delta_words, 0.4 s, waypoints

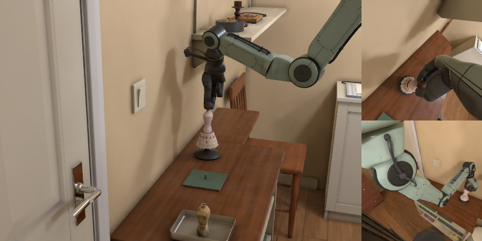R 109 502 1689, -7 94 -33, 18 34 92, 17, tips 19 38 149, 31 74 150, 8 74 150, -14 52 67. Camera 713, 0 32 95, 100 -1 0

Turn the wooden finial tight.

R right 0 ccw 2 close 1t500499500i500501500m500501500r500500500
